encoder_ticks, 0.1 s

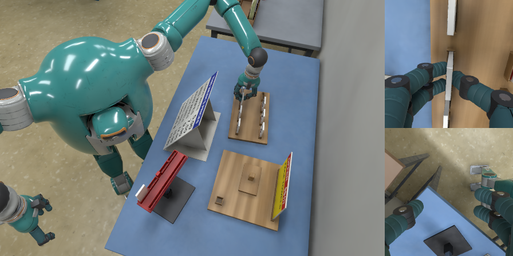R joints 113 92 -89 126 -68 86 58, 344 -278 244, -2 1 -100, -100 4 2, 60, tips 0 -39 145, 12 38 147, -12 38 147. L joints 102 134 -121 118 -84 67 45, 188 553 80, -4 -5 -100, 68 73 -7, 0, tips 0 9 144, 12 -7 146, -12 -7 146. Torso joints 477. Base. Camera 677 -16 959, -45 28 -85, 53 85 0
3339,3095,1039,3486,1279,3026,2711,60,0,-39,145,12,38,147,-12,38,147,3206,3569,670,3387,1096,2807,2561,0,0,9,144,12,-7,146,-12,-7,146,477,0,0,2048

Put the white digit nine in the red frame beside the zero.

3339,3095,1039,3486,1279,3026,2710,61,0,-40,145,12,38,147,-12,38,147,3201,3591,729,3396,1116,2860,2555,0,0,-19,126,12,16,133,-12,15,134,477,0,0,2048
